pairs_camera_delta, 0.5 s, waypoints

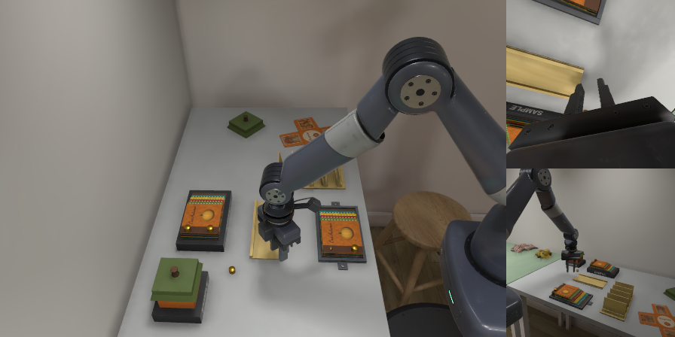R 62 199 990, 5 75 66, 50 55 -67, 28. Base. Camera 869, -5 -75 -66

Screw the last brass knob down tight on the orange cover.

position x=-116 y=+26 z=+5 rotation rx=-1.0 ry=-17.4 rz=-14.7 | base forward=+0 left=+0 turn_left=+0.0
